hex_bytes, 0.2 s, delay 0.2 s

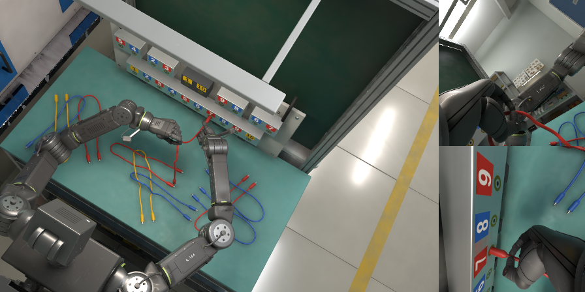R 143 1579 721, -38 22 90, 24 96 -13, 0, tips 15 31 89, 16 46 91, 5 37 56, -8 35 49, -18 34 45. L 50 1431 575, 68 68 -28, -65 73 21, 0, tips 15 -31 91, 16 -44 93, 5 -38 53, -9 -36 47, -18 -35 43. Base. Camera 1710, 12 92 37, 99 -13 0

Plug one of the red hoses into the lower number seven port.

800800800800800800CEE7FF80F7F27FF7F18008008008008008008008017FB816800800800800800800FFF800800800800800800800800800800800800800800800800800800
